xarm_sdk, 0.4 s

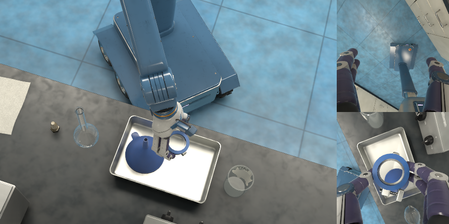R 679 -374 181, 28 10 -95, 46 -89 4, 51, tips 0 -38 145, 12 29 146, -12 30 147. L 548 225 391, 0 0 -100, 0 -100 0, 126, tips 0 75 145, 12 -74 147, -12 -74 147. Camera 1007 -639 1295, -34 24 -91, 46 89 6
right.set_servo_cartesian([679.2, -374.3, 181.1, 177.5, -17.3, 28.1])
right.set_gripper_position(341)
right.move_thumb(0.0, -38.0, 145.3)
right.move_index(11.5, 29.0, 146.3)
right.move_middle(-11.5, 30.3, 146.8)
left.set_servo_cartesian([547.6, 224.9, 390.7, -179.9, 0.1, 0.0])
left.set_gripper_position(850)
left.move_thumb(0.0, 75.2, 145.4)
left.move_index(11.5, -74.1, 146.5)
left.move_middle(-11.5, -74.1, 146.5)

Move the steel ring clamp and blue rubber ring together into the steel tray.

right.set_servo_cartesian([717.7, -331.9, 105.7, 177.2, -16.7, 20.3])
right.set_gripper_position(243)
right.move_thumb(0.0, -24.4, 143.3)
right.move_index(11.5, 19.4, 144.4)
right.move_middle(-11.5, 18.9, 144.5)
left.set_servo_cartesian([547.1, 225.0, 391.1, -180.0, 0.1, 0.0])
